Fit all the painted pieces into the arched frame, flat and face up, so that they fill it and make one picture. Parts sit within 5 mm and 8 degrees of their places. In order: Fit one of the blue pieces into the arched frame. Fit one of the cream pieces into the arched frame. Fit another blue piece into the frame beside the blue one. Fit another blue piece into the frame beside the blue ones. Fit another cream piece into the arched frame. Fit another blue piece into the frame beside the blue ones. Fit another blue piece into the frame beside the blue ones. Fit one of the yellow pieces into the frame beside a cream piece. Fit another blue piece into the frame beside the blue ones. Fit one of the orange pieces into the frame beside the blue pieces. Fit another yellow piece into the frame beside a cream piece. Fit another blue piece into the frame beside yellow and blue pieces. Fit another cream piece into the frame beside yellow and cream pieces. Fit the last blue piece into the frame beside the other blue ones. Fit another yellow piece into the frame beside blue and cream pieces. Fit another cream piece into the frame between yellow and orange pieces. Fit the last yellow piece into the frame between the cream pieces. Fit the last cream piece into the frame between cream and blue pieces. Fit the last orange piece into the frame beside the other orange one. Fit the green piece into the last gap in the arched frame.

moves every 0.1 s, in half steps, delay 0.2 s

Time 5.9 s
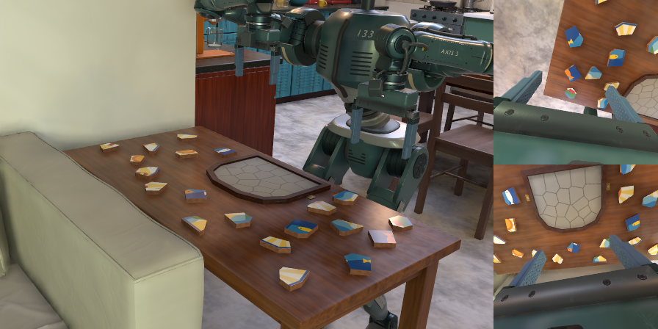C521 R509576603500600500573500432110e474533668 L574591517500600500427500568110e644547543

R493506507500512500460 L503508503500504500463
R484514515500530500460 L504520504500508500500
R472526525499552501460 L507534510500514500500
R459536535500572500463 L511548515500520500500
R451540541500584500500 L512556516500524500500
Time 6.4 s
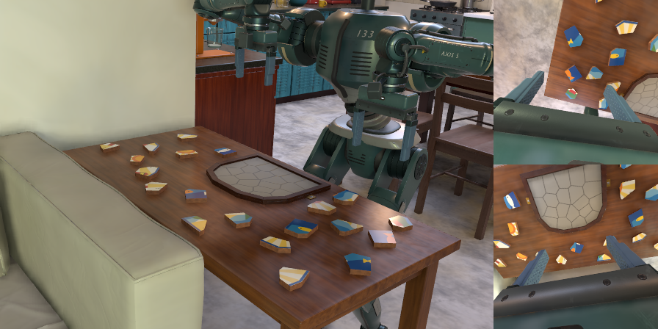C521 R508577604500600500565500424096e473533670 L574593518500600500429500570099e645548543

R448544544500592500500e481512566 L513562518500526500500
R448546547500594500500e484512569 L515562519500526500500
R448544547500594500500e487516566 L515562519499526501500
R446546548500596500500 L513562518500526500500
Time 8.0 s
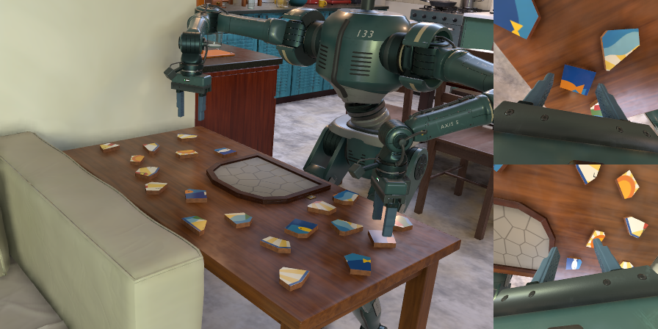C521 R462616644501600500414501551059e468551719 L586643532500600500494500600073e655562546

R448544547501594501500e509510525
R447544545500594500500e509510522 L501500499
R447546545500596500500e506510516
R447544545500596500500
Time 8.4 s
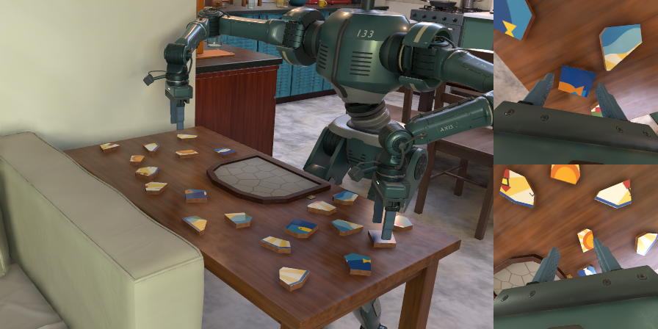C521 R450626654500600500469500595059e470555725 L586645533500600500496500600073e655563546

R448544547500594500500
R449542545500592500500
R452536543501584501500
R460528533501570501500
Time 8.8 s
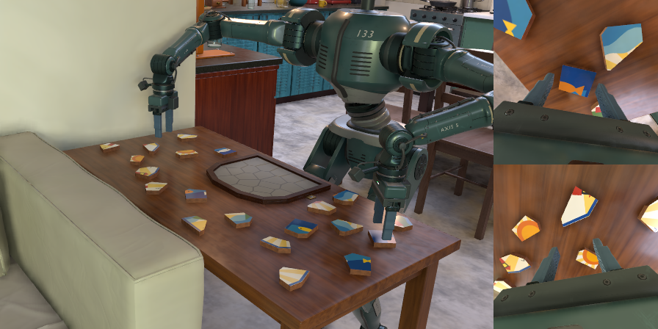C521 R438637664501600500541500591059e471557728 L586645533500600500496500600073e655563546

R469524525499556501500
R479518516499536501500
R490514509500518500500
R497508503500508500500
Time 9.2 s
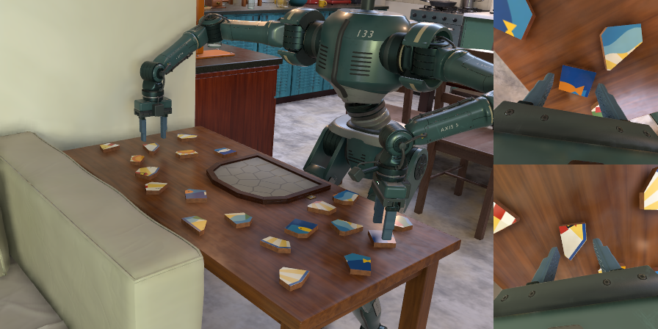C521 R429644672500600500583500556059e471559728 L586645533500600500496500600073e655563546

hold
hold
hold
hold
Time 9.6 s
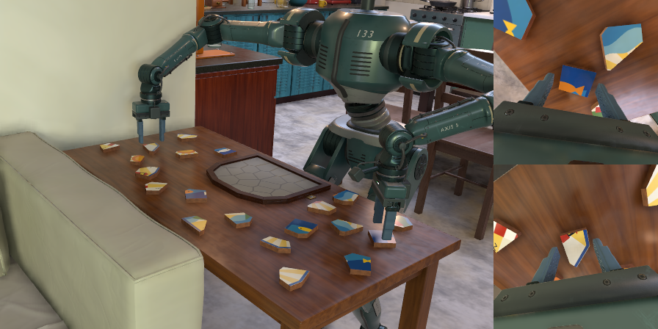C521 R428646673500600500588500548059e471560728 L586645533500600500496500600073e655563546

L503502503
L504506504501500499496
L506510503
L504514502
L503516500
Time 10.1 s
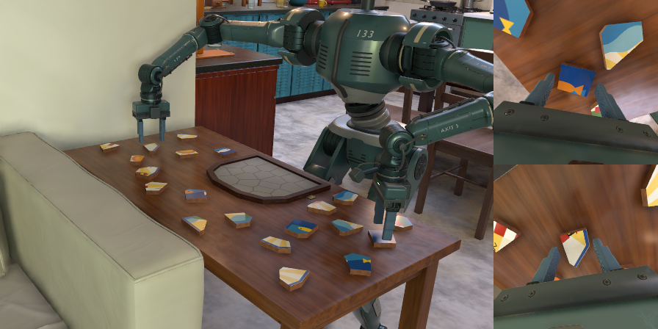C521 R428646673500600500587500548059e471560728 L587646534500600500496500600069e655563546

L501516501
L500512500
L500508500
hold
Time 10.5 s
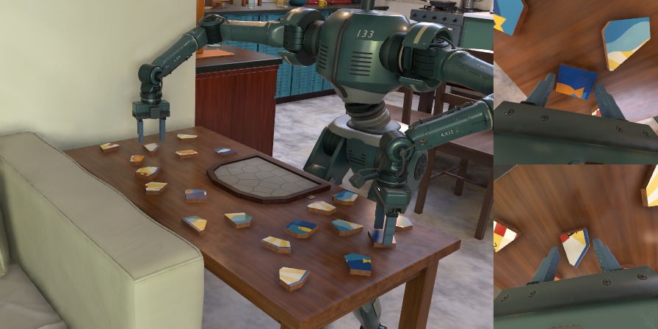C521 R428646673500600500587500548059e471560728 L587649534500600500496500600069e655564546

L500502500
hold
hold
L500500500500500500487
hold
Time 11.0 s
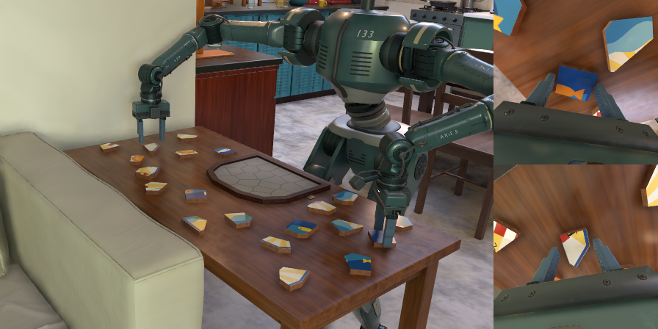C521 R428646673500600500587500548059e471560728 L587650534500600500496500600069e655564546

hold
hold
L500498500
L500486500500500500494
L499470501499504501500
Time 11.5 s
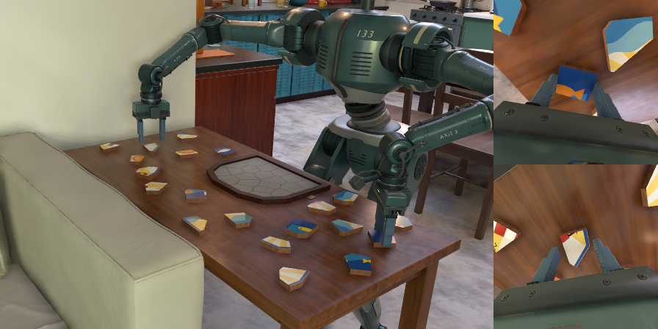C521 R428646673500600500587500548059e471560728 L587650534500600500496500600061e655564546

L494462514499514501500
L486460529500528500500
L473466554500550500500
L461470576500572500500
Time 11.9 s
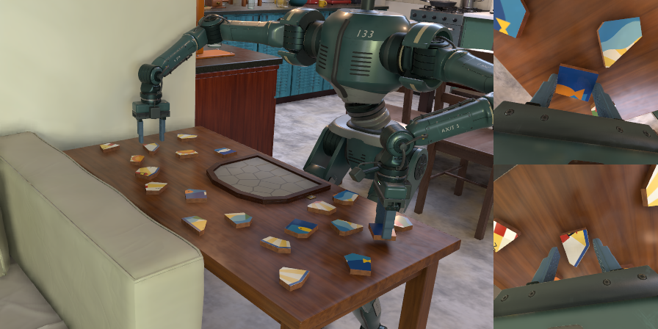C521 R428646673500600500587500548059e471560728 L587645535500600499501501600060e656563546

L454484590500584500500e454494482
L451494598500592500500e436498480
L449498599500594500500e425500479
L451500601500594500500
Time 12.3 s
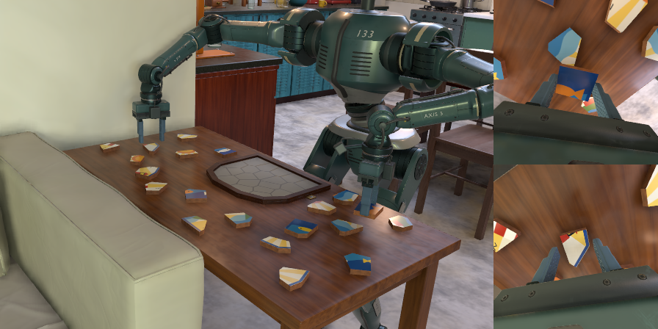C521 R428646673500600500587500548059e471560728 L579639550500600500549500587060e650562544

L449500599500594500500
L451500601501594501500
L451500598501594501500
L451498598500594500500e385502510
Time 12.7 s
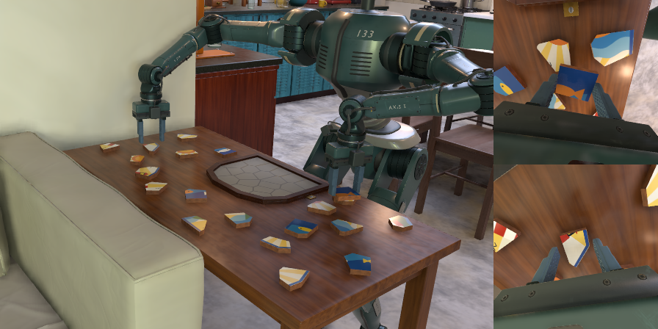C521 R428646673500600500587500548059e471560728 L567639573500600500595500532060e631563540

L450498596499592501500e380494519
L454500590500584503500
L462508574501570501500
L471516558500554500500
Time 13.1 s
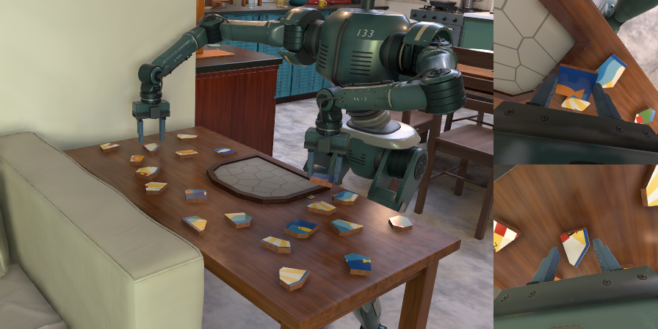C521 R428646673500600500587500548059e471560728 L556639594500600499592500461060e606563542

L482518537500534500500
L490512519501518501500
L495506507501508501500
L499502501500502500500
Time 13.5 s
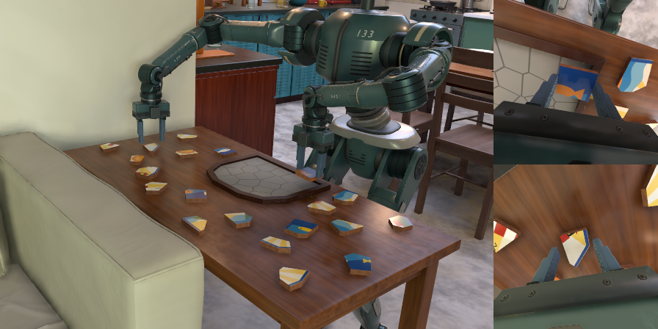C521 R428646673500600500587500548059e471560728 L549642608500600499568500426060e590565548

hold
hold
R500506503501498499500 L500510500
R500512503503498500496 L501520501500498500500
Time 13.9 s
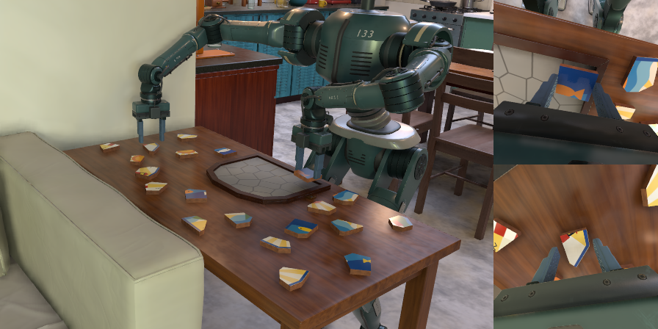C521 R428646673500600500587500548059e471560728 L549642609499600500565500424060e589566549

R499516501501498501500 L501522501
R500516500 L500518500
R500514500 L501514499
R500512500 L503510500
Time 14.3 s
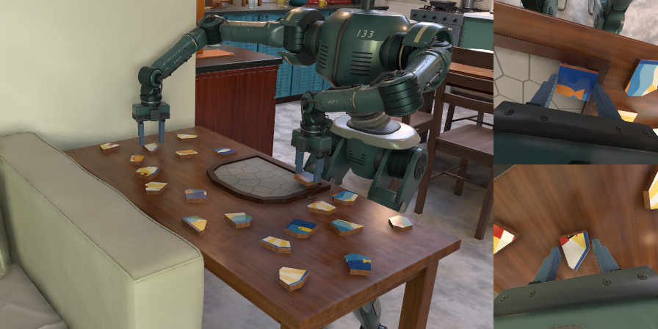C521 R428648674500600501587500549055e471560727 L549646609499600500565500424060e589568549

L503506500
hold
hold
hold
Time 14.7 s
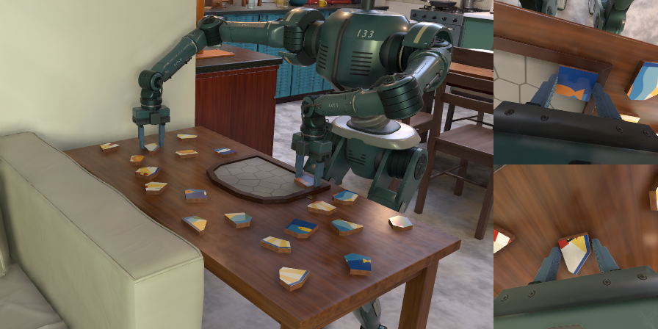C521 R428650674500600501587500550055e470561726 L549648609499600500565500424060e589569549

R500500500500500500488 L500502500500500500510
L500502500500500500507
hold
hold
R500496500 L500496500
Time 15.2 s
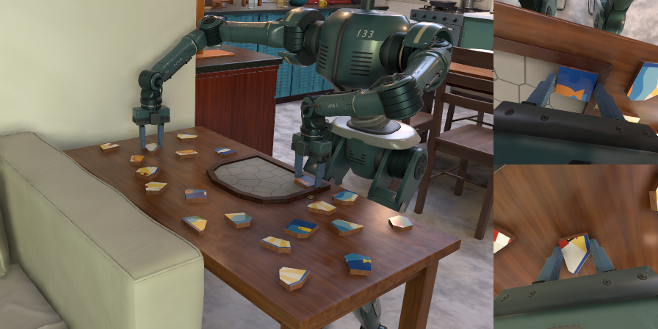C521 R428650674500600501587500550047e470561726 L549648609500600500565500424067e589570549

R500484500499500499494 L500484500
R501472499499498499500 L501472499501498499500
R509464492500488500500e502486509 L504470496501494499500
R519462485500474500500e501484510 L507474493500486500517
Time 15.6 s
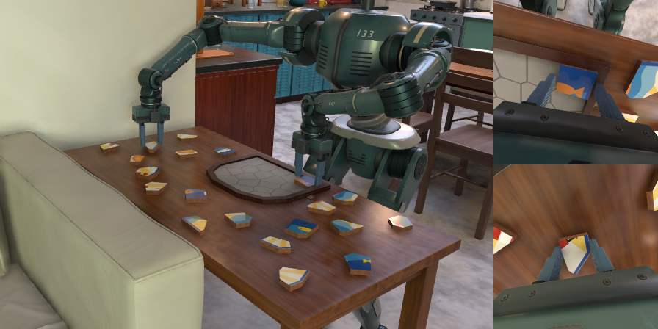C521 R428648674500600500587500550046e471561727 L549646609500600500566500425067e589569549

R534464472500454500500 L515484489500472500500
R547472460500434500500 L521494484500460500500
R558482451500420500500 L524498481500454500500
R561492448500416500500 L526500482501450499500
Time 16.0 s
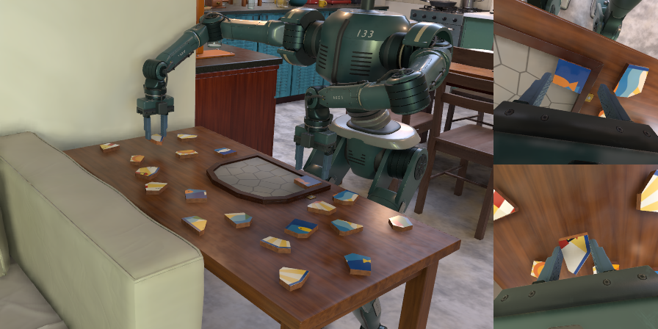C521 R434640669500600500570500571046e471558729 L552641607500600500577500436084e592566547

R564498448500412500500 L526502482501448499500
R564498448500414500500e490496474 L525502480499450499500
R564500445499412499500 L525500480499450499500
R562500447499412499500 L527500479500448500500
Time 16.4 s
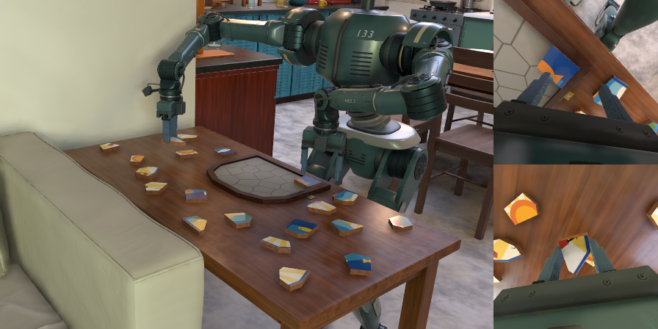C521 R447638658500600500512500599046e470558726 L558641603500600501595500469084e600568544

R562500449500414500500e487494458 L527500479500448500500e542502489
R564500448500412500500e487490453 L528500480501448499500e539498492
R562498447500414500500 L526500482501450499500e540502494
R562498447500414500500 L525500480500450500500
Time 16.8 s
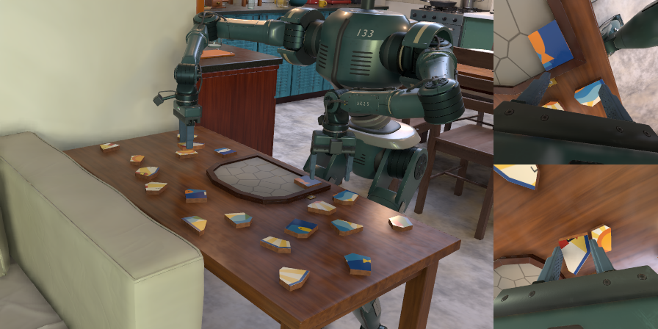C521 R461639646500600500447500585046e467557718 L564641598500600500600500509084e609569542

R562498447500412500500 L525500480500448500500
R564500448500412500500 L525502480499448499500
R561500451499416499500 L525506480499452499500
R556502455499422499500 L524510481500454500500
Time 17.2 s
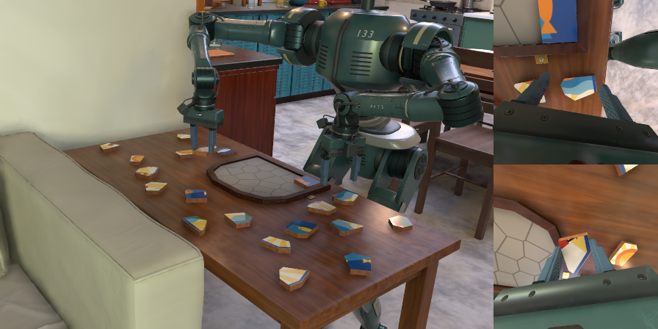C521 R475638634500600500406500533046e465556706 L569641594500600501588500547084e619570541

R547510460500434500500e500498441 L519516485500462500500
R537518469500450500500 L515520489501470499500
R522518480500468500500 L510518493500482500500
R513514491500482500500 L507514496500490500500
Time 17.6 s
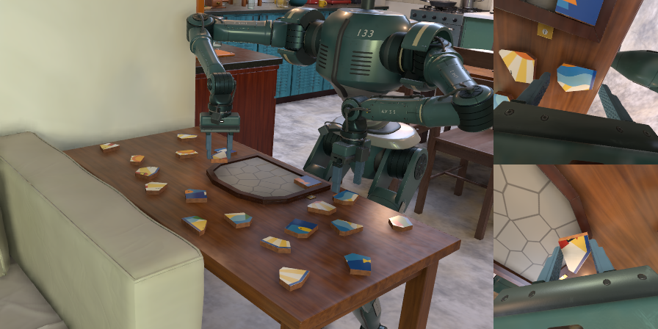C521 R487640625500600500402500479046e464556692 L574644590500600500569500572084e628571541

R504506496
L500502500
R500500500500500500500 L499500501500500500500
R500500500
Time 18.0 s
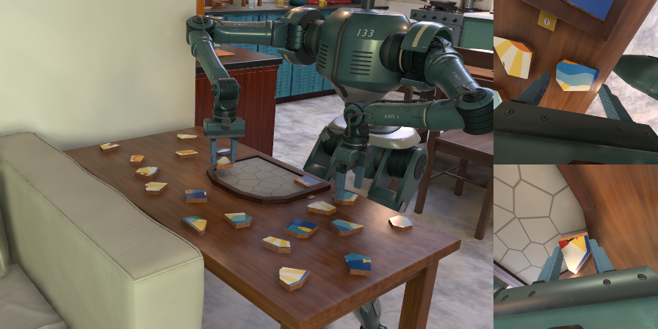C521 R489642623500600500405500468046e464557688 L575647589500600500564499577084e630573541

L500502500
R499506501504500502500 L497506500
R498512504507500502500 L496510501500500500496
R500512503506500500500 L499512501
R501508501 L500514503499498501500
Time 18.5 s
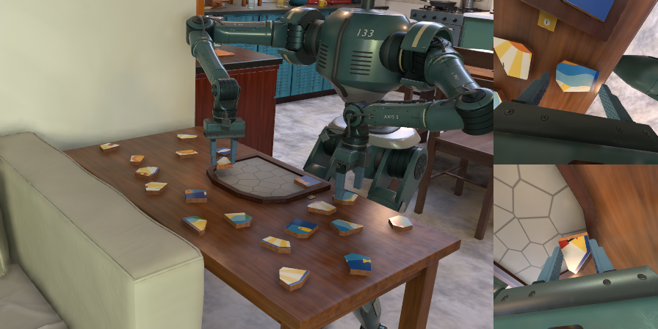C521 R489643623500600501405500467046e464557687 L575647589500600500564500577084e630573541

R500512500 L499512501
R500518500 L500508500500500500500
R499516501
R496510501 L501502499
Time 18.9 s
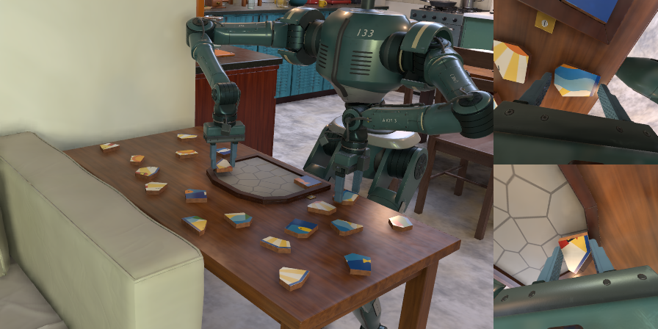C521 R489646623500600504405501467046e465559685 L575650590500600500563500577080e629575542

R497506500
hold
hold
R500500500
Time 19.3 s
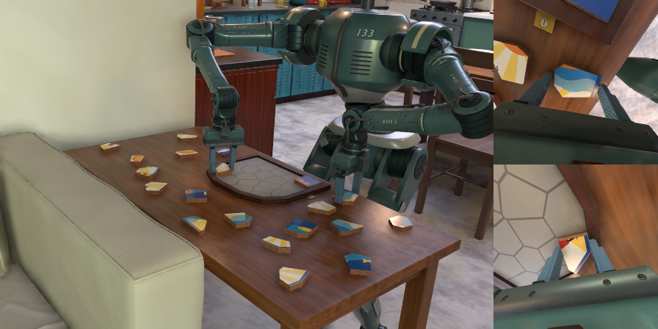C521 R489648624500600504405501467046e465560685 L575651590500600500563500577080e629575542

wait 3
R500500500500500500510 L500500500500500500487
R500500500500500500507
hold
hold
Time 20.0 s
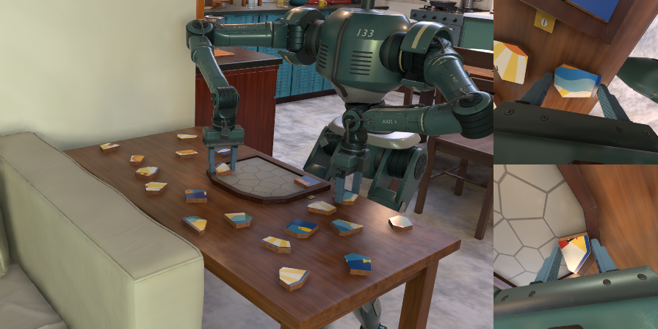C521 R489648624500600504405501467056e465560685 L575651590500600500563500577073e629575542

R500496500 L500494500
R500482500494500500500 L500482500500500500494
R499470496492500500500 L496468501500506500500
R495470486 L488460505500518500500
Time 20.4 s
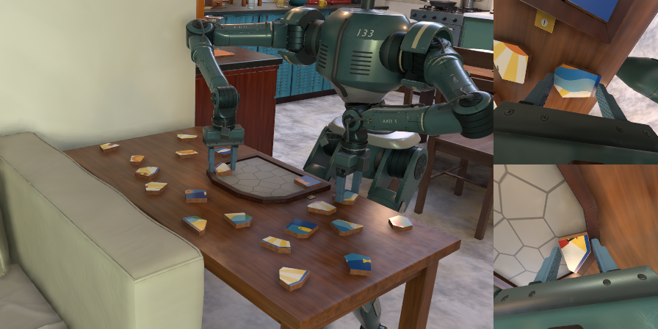C521 R489647624500600503405501467053e465560685 L575650590500600500563500577072e629575542

R490476471500504500514 L475462509500534500500
R483488451500506500500 L458468513500556500500
R478496437500506500500 L442476517500576500500
R474500429500508500500 L434484519499588501500
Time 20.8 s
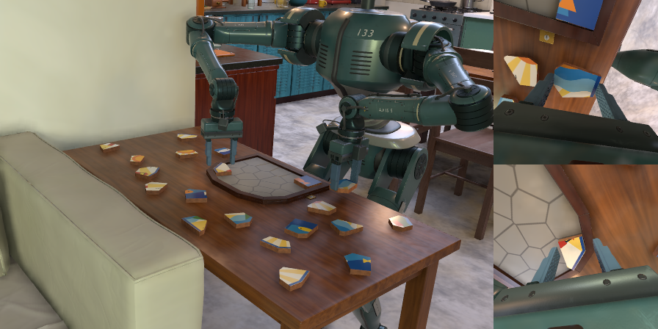C521 R487641619500600500405500469063e465557686 L571642591500600500578500563072e626571541

R471500423500508500500 L431492522499594501500e417480510
R471500423500508500500 L431498522500594500500e421482514
R473502422500508500500 L431500522501594501500e428486519
R473506425499508501500 L434504522500590503500
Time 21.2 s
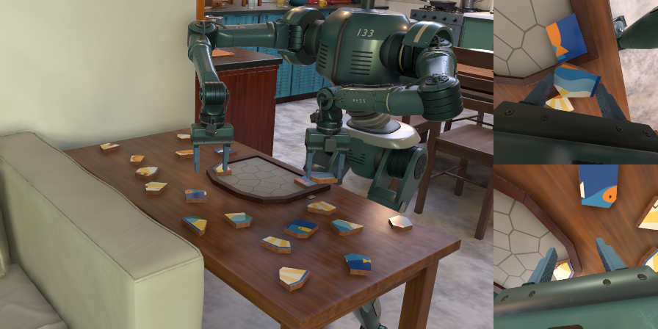C521 R481641603500600501403500475067e467559673 L556639596500600500600500500072e608567542

R475512431499508501500 L439508519500582503500
R480518445499506501500 L451514514499568501500
R485520460499504501500 L464518511499552501500
R490518477 L477518507500532500500
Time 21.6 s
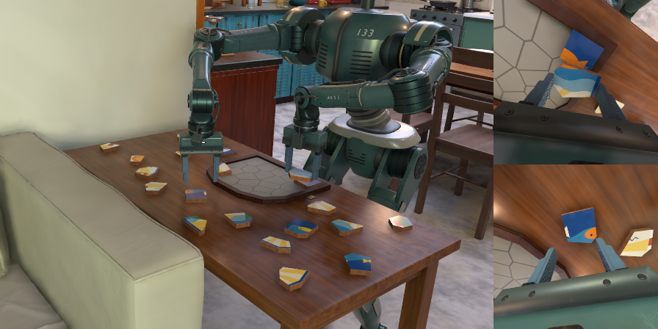C521 R476643587500600501402500480067e473563659 L542640600500600500580500440072e594565547

R494512487 L489512502501516501500
L496506501
R500500500500502500500
hold
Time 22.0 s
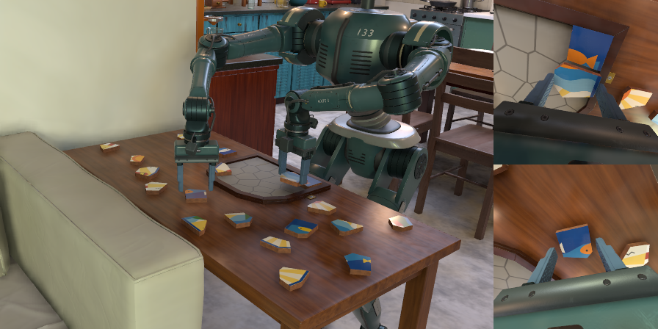C521 R474647582500600500402500482067e477566653 L538644601499600500565501424072e588567549

hold
R500504500 L501504499
R500510500500500500496 L501510499
R500514500 L501516499
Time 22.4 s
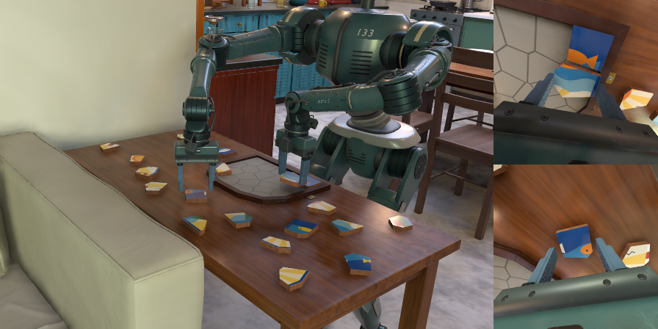C521 R474647582500600500402500483067e477566653 L537644601499600500565501424072e588567549

R500514500 L501518499
R500512500 L503514500
R500508500 L503510500
hold
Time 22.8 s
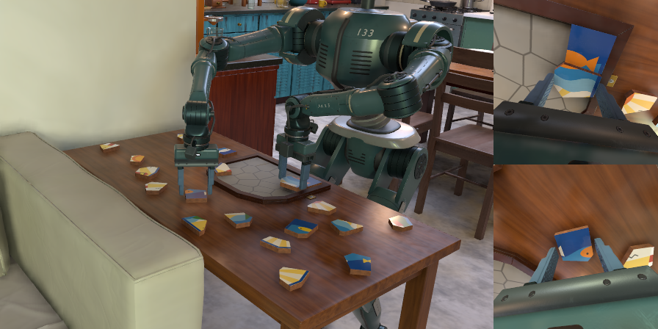C521 R474650582500600500402500483063e478568653 L538647601499600501565501424072e589569550

hold
hold
R501500499500500500488 L500500500500500500510
L500500500500500500507
hold
